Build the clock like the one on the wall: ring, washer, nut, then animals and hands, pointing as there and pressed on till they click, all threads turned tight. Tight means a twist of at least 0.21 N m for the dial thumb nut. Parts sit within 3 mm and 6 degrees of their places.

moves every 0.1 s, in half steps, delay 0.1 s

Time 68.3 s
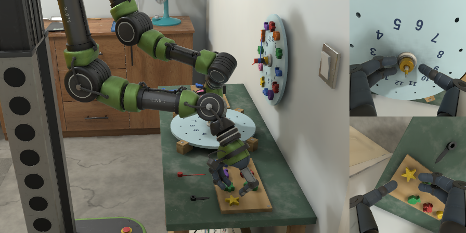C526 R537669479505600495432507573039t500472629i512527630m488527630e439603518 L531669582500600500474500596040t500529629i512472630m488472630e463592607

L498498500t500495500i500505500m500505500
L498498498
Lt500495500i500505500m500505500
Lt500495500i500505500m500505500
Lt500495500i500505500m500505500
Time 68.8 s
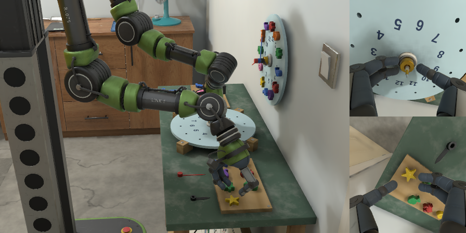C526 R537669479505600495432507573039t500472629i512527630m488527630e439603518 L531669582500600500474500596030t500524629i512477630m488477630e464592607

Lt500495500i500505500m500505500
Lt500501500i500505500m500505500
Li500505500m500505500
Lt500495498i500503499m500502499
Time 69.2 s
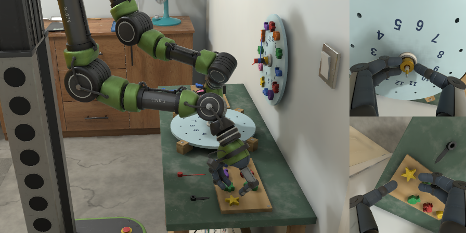C526 R536669479505600495432507573039t500472629i512527630m488527630e439603518 L531669582500600500474500596022t500521630i512482631m488482631e463592607

L498500502500504500500t500485492i500508496m500508496
L498500504500526500500t500478486i500513492m500513492
L498500502500550500500t500478485i500515491m500515491
L498500502500570500500i500517490m500516490
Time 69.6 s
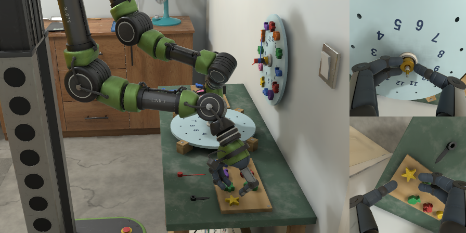C526 R537669479505600495432507573039t500472629i512527630m488527630e439603518 L531669582500600500478500597019t500519628i512482631m488483630e463592607

L496500500500576500500t500484491i500519489m500517490
L496500500500578500500
L496500502500578498500
L496500502500580498500
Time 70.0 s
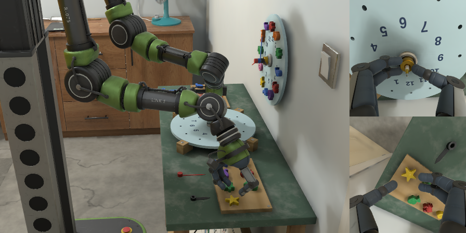C526 R537669479505600495432507573039t500472629i512527630m488527630e439603518 L532668582500600500525500597016t500516626i512482631m488483631e455596611

L496500502500580498500
L496500502500578500500
L496500502500578500500
L496500502500578500500t500484492i500519488m500517489
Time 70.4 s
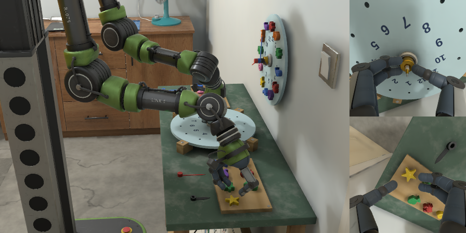C526 R536669479505600495432507573039t500472629i512527630m488527630e439603518 L532668582500600500562500579016t500516626i512482631m488483631e449599614

L496500502500580500500
L496500502500578500500
L496500504500578500500
L496502504498578500500
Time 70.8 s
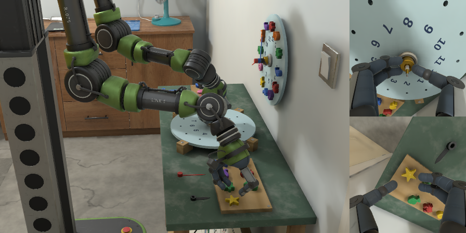C526 R536669479505600495432507573039t500472629i512527630m488527630e439603518 L532668581500600500590500543016t500516626i512482631m488483631e443601619

L496502504498578500500
L496502504498578500500t500485493i500519487m500517488
L498500504500574500500
L498500504500554498500
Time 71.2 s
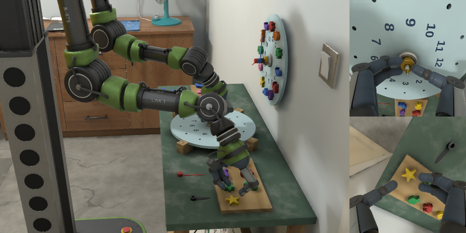C526 R536669479505600495432507573039t500472629i512527630m488527630e439603518 L532669581500600500600500498016t500516626i512482631m488483631e439602622

hold
hold
hold
hold
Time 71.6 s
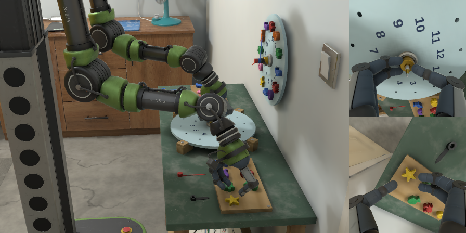C526 R536669479505600495432507573039t500472629i512527630m488527630e439603518 L532668581501600500597499475016t500516626i512482631m488483631e437602624

Lt500489496i500515490m500514491
Lt500496499i500506497m500505497
Lt500501500i500499500m500499500
Lt500502500i500498500m500498500
L498502504500500502500t500504500i500496500m500496500
Lt500504500i500496500m500495500
Lt500507502i500496500m500494500
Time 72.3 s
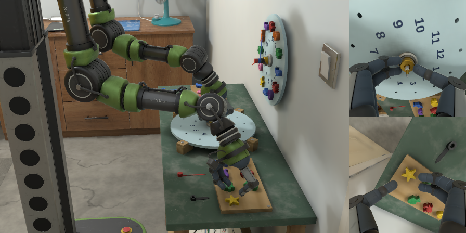C526 R537669479505600495432507573039t500472629i512527630m488527630e439603518 L532669582500600500597500475022t500519626i512479631m488481631e437602624

Lt500508503i500497499m500496500
Lt500507503
Lt500501502
L498498500500494500500
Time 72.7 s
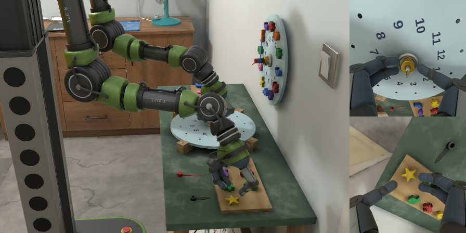C526 R536669479505600495432507573039t500472629i512527630m488527630e439603518 L531669582500600500597500475034t500527629i512476631m488476631e437602624

L498498500500462500500t500498500
L498498502500424500500
L498498502500394500500
L498498502500380500500
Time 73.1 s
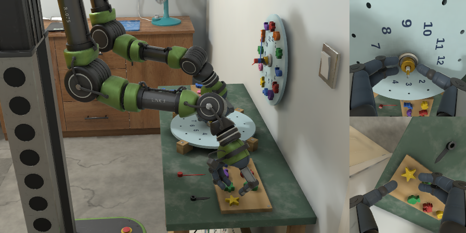C526 R536669479505600495432507573039t500472629i512527630m488527630e439603518 L531669582499600500600501510033t500525629i512476631m488476631e439602622

L500498500500374498500
L500498500500372498500
L502498500502370498500
L500498500502370500500
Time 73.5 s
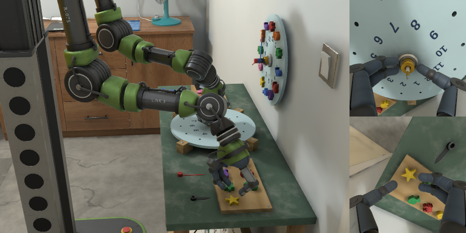C526 R536669479505600495432507573039t500472629i512527630m488527630e439603518 L531669582500600499573501569033t500525629i512476631m488476631e445600617

L500498500500372500500
L498498502500374500500
L498498502500406500500
L498498504502448502500
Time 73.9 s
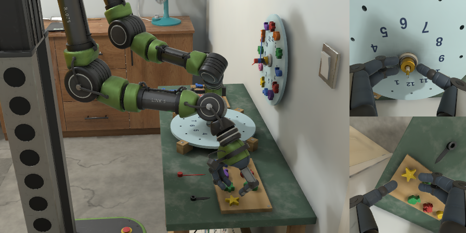C526 R537669479505600495432507573039t500472629i512527630m488527630e439603518 L531669582501600500499500600033t500525629i512476631m488476631e459594609

hold
L498498502
hold
Lt500498500i500502500m500503500
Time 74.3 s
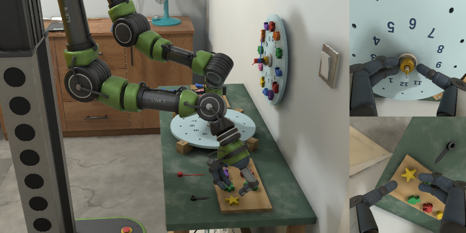C526 R536669479505600495432507573039t500472629i512527630m488527630e439603518 L531669582500600500491500600033t500525629i512476631m488476631e461593608

Lt500495500i500505500m500506500
Lt500495500
L498498502t500495500i500505500m500506500
Lt500498500i500505500m500506499
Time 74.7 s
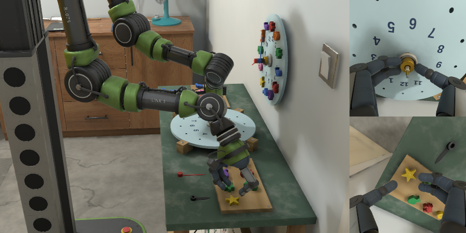C526 R537669479505600495432507573039t500472629i512527630m488527630e439603518 L531669582500600500491500600023t500521630i512480630m488481631e461593608

Lt500501500i500505500m500500499
Li500505500m500500499
Lt500492496i500504498m500506497
Lt500484491i500509495m500512495
hold
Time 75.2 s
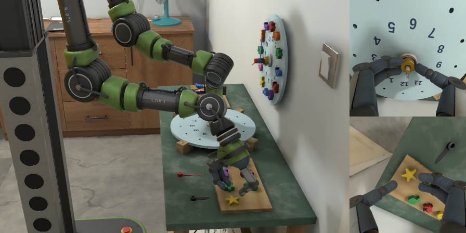C526 R536669479505600495432507573039t500472629i512527630m488527630e439603518 L531669582500600500491500600020t500520629i512484631m488482631e461593608

Lt500484491i500511494m500514494
Lt500485491i500512493
Li500513492m500515492
Lt500489494i500514491m500516491
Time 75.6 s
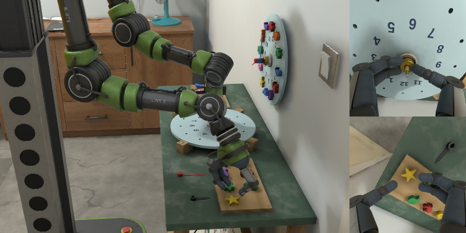C526 R536669479505600495432507573039t500472629i512527630m488527630e439603518 L531668582500600500491500600016t500515626i512483631m488482632e461593608

Lt500488494m500517490
Lt500486493i500516489m500519489
Lt500484491i500518488m500520488
L498500500500520500500
L500500500498546500500t500485492
L500500502498568500500
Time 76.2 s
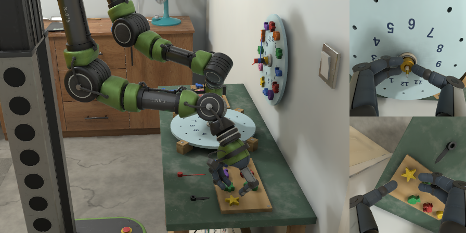C526 R536669479505600495432507573039t500472629i512527630m488527630e439603518 L531668582500600501497499600016t500516626i512483631m488482632e461593608

L500500502498578500500
L498500500500580498500
L498500500500580498500
L498500500500578500500
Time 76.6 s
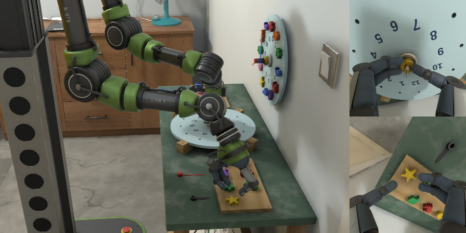C526 R536669479505600495432507573039t500472629i512527630m488527630e439603518 L531668582500600500540500592016t500516626i512483631m488482632e454597611

L498500500500578500500
L498500500500578500500t500485493i500518487m500520487
L498500500498578500500
L500502500498558500500
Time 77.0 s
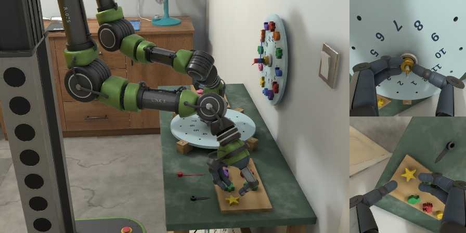C526 R536669479505600495432507573039t500472629i512527630m488527630e439603518 L531668582500600501577500564016t500516627i512484631m488483631e447599616

L500502500498534500500
L500502500500514500500
hold
hold
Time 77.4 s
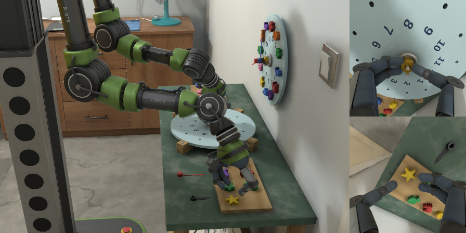C526 R536669479505600495432507573039t500472629i512527630m488527630e439603518 L531668582500600500588500548016t500516627i512484631m488483631e443601618

L500504500500526500500
L500504500500548500500
L500504500500566500500
L500504500500568502500
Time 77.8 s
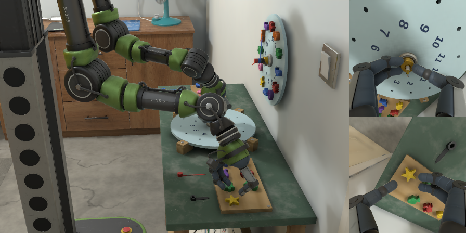C526 R536669479505600495432507573039t500472629i512527630m488527630e439603518 L531668582501600500594499534016t500516627i512484631m488483631e442601620

L500504500500550502500
Lt500485493i500519486
hold
hold
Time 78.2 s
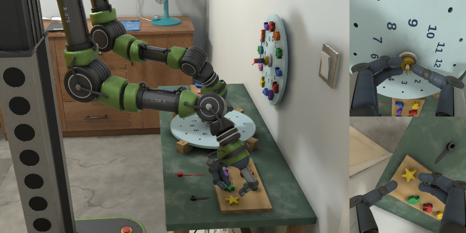C526 R536669479505600495432507573039t500472629i512527630m488527630e439603518 L532668581501600500600499509016t500516627i512482631m488484631e439602622

Lt500486495i500521486m500518487
L498504504500506502500
L498504504500520502500
L498506504500538502500
L498506504500550502500
